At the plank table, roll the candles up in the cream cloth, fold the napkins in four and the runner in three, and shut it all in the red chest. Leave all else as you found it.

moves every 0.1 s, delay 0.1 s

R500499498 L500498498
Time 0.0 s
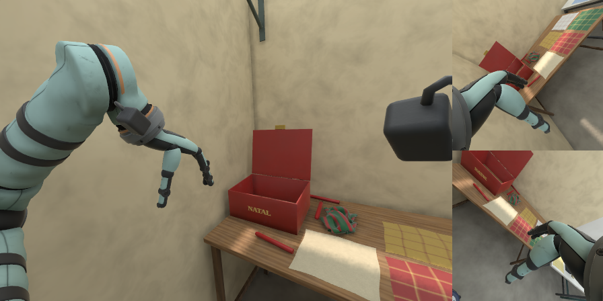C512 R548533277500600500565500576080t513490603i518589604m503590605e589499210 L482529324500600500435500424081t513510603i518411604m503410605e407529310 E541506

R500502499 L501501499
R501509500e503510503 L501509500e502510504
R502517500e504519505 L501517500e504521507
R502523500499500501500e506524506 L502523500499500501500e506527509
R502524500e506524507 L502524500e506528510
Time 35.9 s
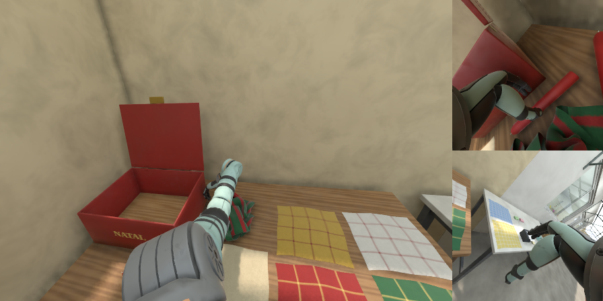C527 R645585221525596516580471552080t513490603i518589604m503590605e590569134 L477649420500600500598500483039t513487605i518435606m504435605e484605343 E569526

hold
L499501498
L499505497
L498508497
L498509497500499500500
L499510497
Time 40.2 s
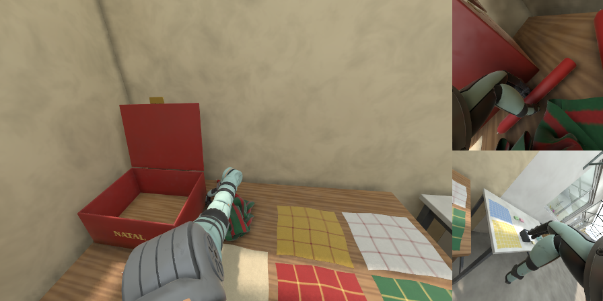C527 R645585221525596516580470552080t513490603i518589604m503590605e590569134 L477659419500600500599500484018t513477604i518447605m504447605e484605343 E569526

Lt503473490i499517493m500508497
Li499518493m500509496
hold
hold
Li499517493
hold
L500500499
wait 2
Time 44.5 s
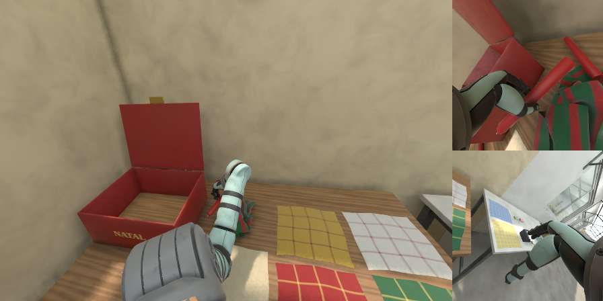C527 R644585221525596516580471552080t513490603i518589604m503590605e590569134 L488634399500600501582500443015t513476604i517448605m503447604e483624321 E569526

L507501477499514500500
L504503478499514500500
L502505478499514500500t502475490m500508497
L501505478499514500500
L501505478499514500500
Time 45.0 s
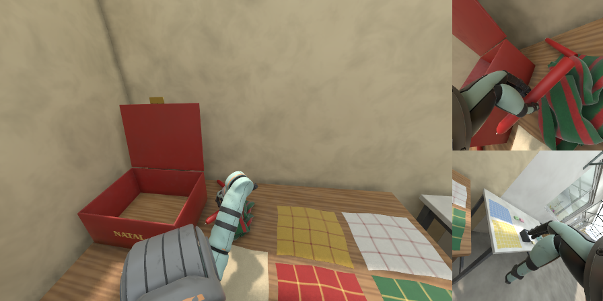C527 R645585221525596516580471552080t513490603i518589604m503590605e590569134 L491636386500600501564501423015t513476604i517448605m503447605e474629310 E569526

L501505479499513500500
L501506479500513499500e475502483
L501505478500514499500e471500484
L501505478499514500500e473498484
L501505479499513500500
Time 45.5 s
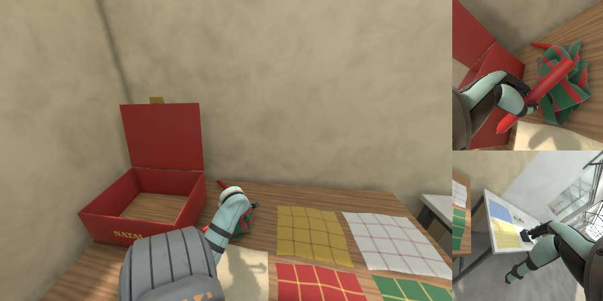C527 R645585221525596516580471552080t513490603i518589604m503590605e590569134 L492639375500600501541501409015t512476604i517448605m503447605e459629300 E569526

L501506478499513499500
L500507477499514499500
L498507477500514500500
L497509476500514500500
L496511475499514499500e465483483
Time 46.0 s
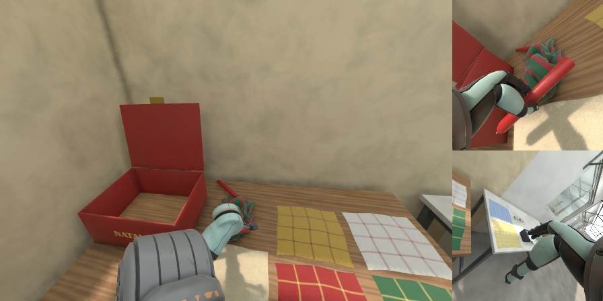C527 R645585221525596516580471552080t513490603i518589604m503590605e590569134 L493644362500600501516501401015t512476604i517448605m503447605e443625290 E569526

L495511474499514499500
L494511473499514500500
L494512473499514500500
L495512475500513499500
L496509480500510499500
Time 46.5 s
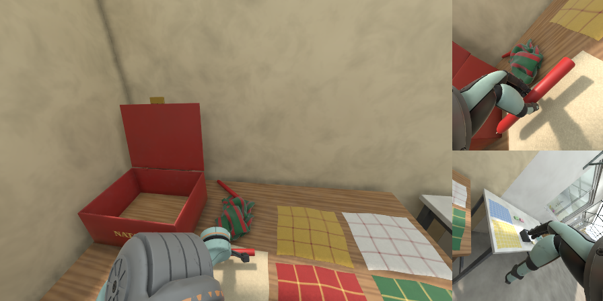C527 R645586221525596516580471552080t513490603i518589604m503590605e590569135 L491651348500600500489500401015t512476604i517448605m503447605e427614280 E569526

L496505486499507499500
L498502493
L499500498
L499499500500500500500
hold
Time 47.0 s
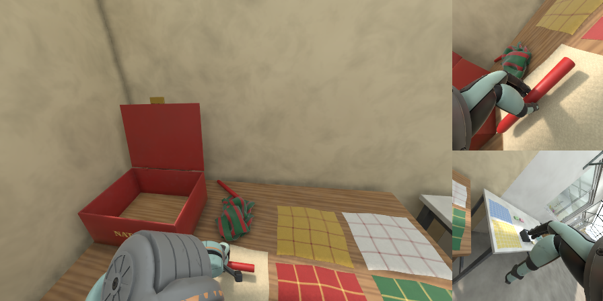C527 R645585221525596516580471552080t513490603i518589604m503590605e590569135 L490653343501600500481500402015t512476604i517448605m503447605e423611277 E569526

L499499500
L500501500500501500500
L500503499
L500505499500502501500
L500506499e497498503
L500505499500501500500
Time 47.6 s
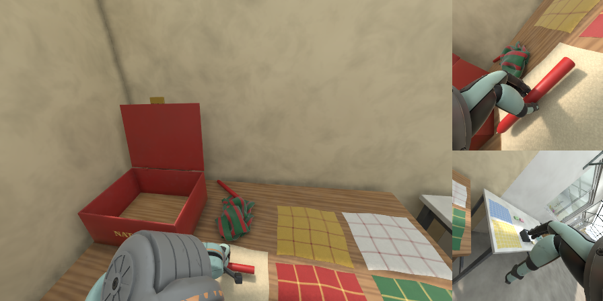C527 R645585221525596516580470552080t513490603i518589604m503590605e590569135 L490656342500600500479500402015t512476604i517448605m503447605e423610278 E569526

L499502499
L499500499
hold
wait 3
L499499501
hold
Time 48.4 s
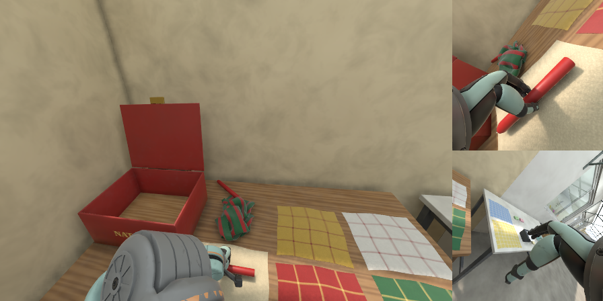C527 R645586221525596516580470552080t513490603i518589604m503590605e590569135 L490657342500600500478500402015t512476604i517448605m503447605e423610278 E569526

hold
Lt502475490i500518492m501508497
hold
hold
L499500500
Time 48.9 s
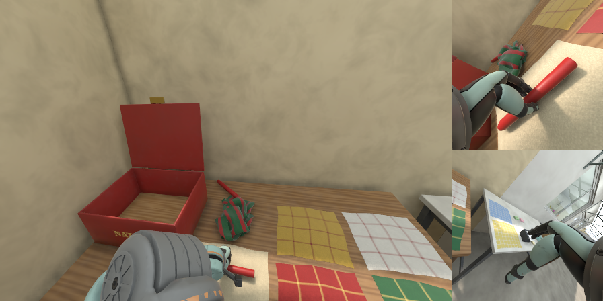C527 R645586221525596516580470552080t513490603i518589604m503590605e590569135 L490657342500600500478500402015t511476604i520449605m504447605e423610278 E569526

L499501500
L500501499
L500501499t505475490m500509496
L500501499
L499501499
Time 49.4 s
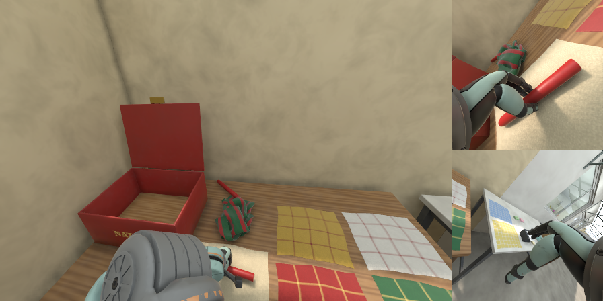C527 R645586221525596516580471552080t513490603i518589604m503590605e590569135 L490659342500600500478500402015t511476604i521450605m504447605e423611278 E569526

hold
hold
hold
Lt503486496i498509497m500504499
L500499500t499500500i500500501m500501500
Lt500501500i500499500m500499500
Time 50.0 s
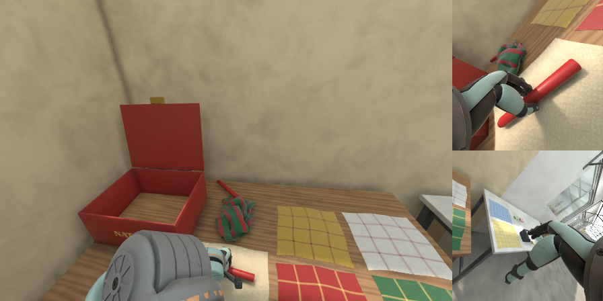C527 R645586221525596516580470552080t513490603i518589604m503590605e590569135 L490659342500600500478500402016t512477604i521449605m504447605e423611278 E569526

Lt500501500i500499500m500498500
Lt500501499i500498499m500498499
Lt500502500i500497500m500497500
Lt501506500i500491500m500494500
Li498492500m500494500
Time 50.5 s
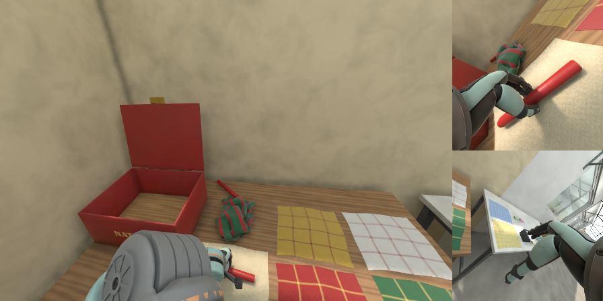C527 R645586221525596516580470552080t513490603i518589604m503590605e590569135 L490659342500600500478500402024t512481604i521444605m504443605e423611278 E569526

Lt501503500
Li498498500
Lt500499500
hold
Li499500500
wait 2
L499487503t500506500i500494500m499494500
L500475507
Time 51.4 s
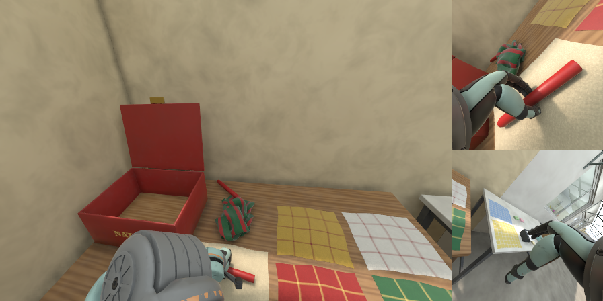C527 R645586221525596516580470552080t513490603i518589604m503590605e590569135 L490658342500600500478500402032t513483604i518439605m504438605e423610278 E569526

L502470515
L503468523
L504469529
L505473533e506500540
L505474534
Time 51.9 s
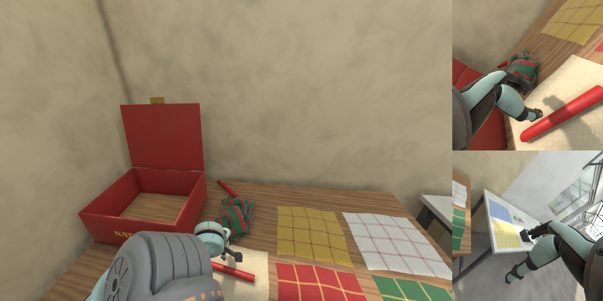C527 R645586221525596516580470552080t513490603i518589604m503590605e590569135 L492642354500600500478500402043t512489604i518433605m503432605e425611294 E569526

L505474534501500500500
L504476535501501501500
L504477536501502501500
L504480537501504502500
L504482538502506503500
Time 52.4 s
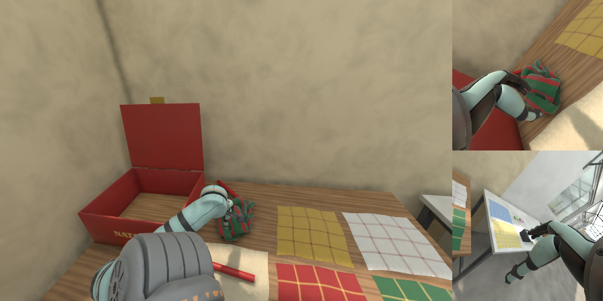C527 R645586221525596516580470552080t513490603i518589604m503590605e590569134 L495630374498600500475500403043t512489604i518433605m503432605e430607315 E569526

L503483538502507503500
L503483538502508502500
L503484538502508502500
L503484538503507503500
L503484538503507503500
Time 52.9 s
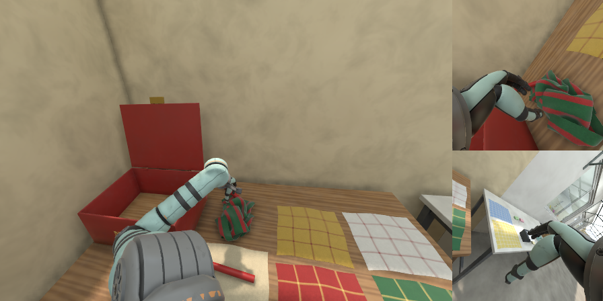C527 R645585221525596516580470552080t513490603i518589604m503590605e590569134 L497621396493600503462500408043t512489604i518433605m503432605e436599331 E569526

L503484539502507503500
L503485538502507503500
L503485536502507503500
L502488529502505502500
L501491519502503501500
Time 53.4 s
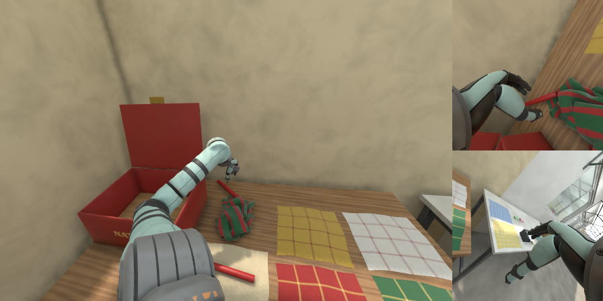C527 R645585221525596516580471552080t513490603i518589604m503590605e590569134 L499613417488599506450499413043t512489604i518433605m503432605e446590343 E569526

L500495509502502501500
hold
hold
hold
hold
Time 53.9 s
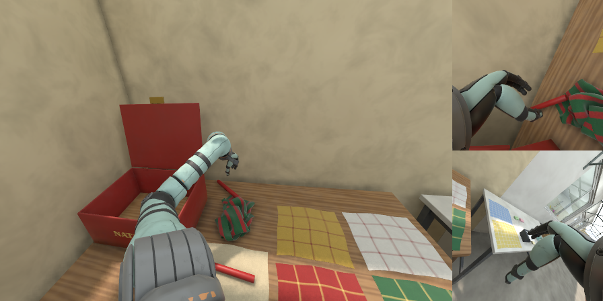C527 R645585221525596516580471552080t513490603i518589604m503590605e590569134 L499612421488599508448500414043t512489604i518433605m503432605e447589344 E569526

hold
L500498498
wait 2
L497504507501503501500
L495510517501505502500
L494514525501506502500
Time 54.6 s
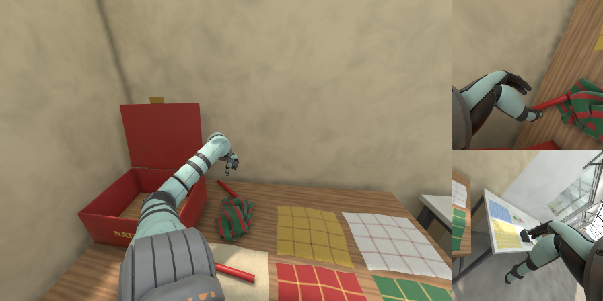C527 R645585221525596516580470552080t513490603i518589604m503590605e590569134 L499614425486599509445500417043t512489604i518433605m503432605e449589345 E569526

L493516529502508502500
L492517531503508502500
L492517530503508502500
L493513523502506502500
L495508515502504501500
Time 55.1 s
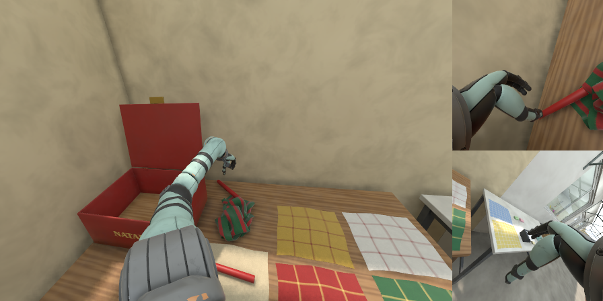C527 R645585221525596516580471552080t513490603i518589604m503590605e590569134 L495624441484598513434499425043t512489604i518433605m503432605e461586351 E569526

hold
L499498501
L499498499
hold
hold
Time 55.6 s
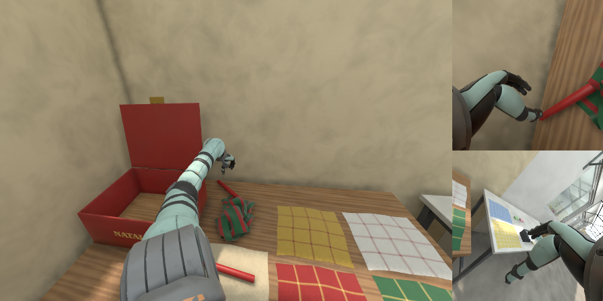C527 R645585221525596516580471552080t513490603i518589604m503590605e590569134 L494626443484598515432500426043t512489604i518433605m503432605e463586351 E569526

R500505499e501505501 L500503499500500501500e503505501
R500514499e503513500 L500512499e502513501
R500521499e504519499 L500519499e500520501
R501524499500500500500e504522499 L500523499e500522501
R500522499e504521499 L500521499e500520501
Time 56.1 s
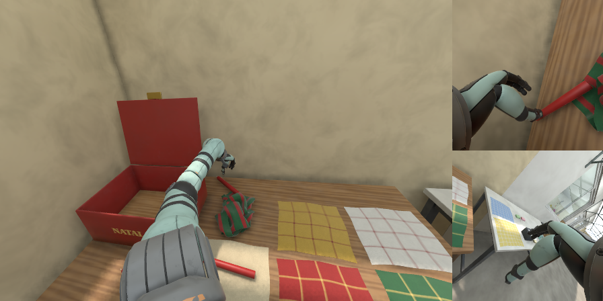C528 R642587220525596515581471552080t513490603i518589604m503590605e588569132 L491627442483597515432499426043t512489604i518433605m503432605e460586350 E569526

R499518499e504518499 L499517499e500519501
R498516498e505517499 L498515499e499518501
R498516498e505518499 L499516498e498519501
R499512498e505516499 L499513498e498518501
Re505508499 L499505499e497511502
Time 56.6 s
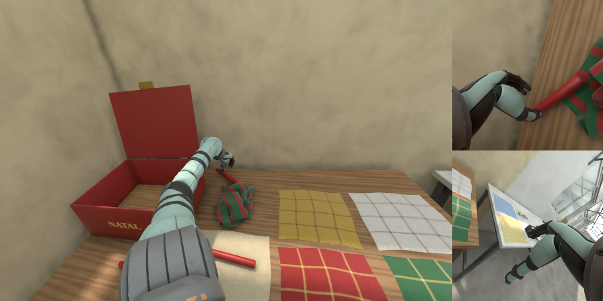C529 R636585218525596515580471552080t513490603i518589604m503590605e584567129 L485625440483597515432499426043t512489604i518433605m503432605e453584348 E569526

R499498499 L500498499500500499500
hold
R498498498
hold
hold
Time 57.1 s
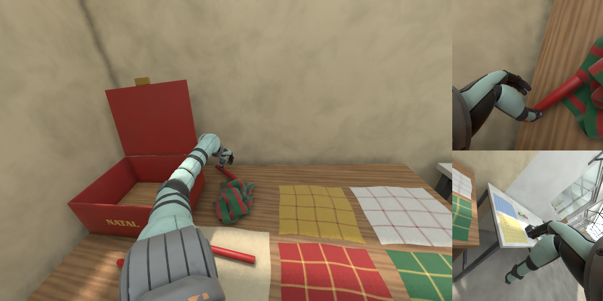C529 R634583217525596516580471552080t513490603i518589604m503590605e584565128 L484623439484598515432500426043t512489604i518433605m503432605e451583348 E569526

L499502500
L498505502500501500500
L497507504500502500500
L497509505500503500500
L496510505
